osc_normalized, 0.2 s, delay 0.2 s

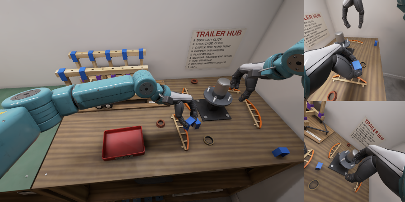R 503 -281 240, 0 0 -100, 100 0 0, 50, tips 15 14 124, 21 79 126, 4 79 125. L 427 -118 157, -41 -40 -82, -69 72 0, 26, tips 15 -25 124, 21 -65 126, 4 -66 125. Base. Head 3 46. Camera 131 4 559, 70 4 -72, 5 -100 0

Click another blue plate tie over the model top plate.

[0.000, 0.000, 0.000, 0.000, 0.000, 0.000, -0.04, 0.000, 0.000, 0.000, 0.000, 0.000, 0.000, 0.000, 0.000, 0.000, 0.152, 0.279, 0.155, -0.004, -0.003, 0.186, 0.77, 0.000, 0.000, 0.000, 0.000, 0.000, 0.000, 0.000, 0.000, 0.000, 0.000, 0.000, 0.000, 0.000, 0.000]
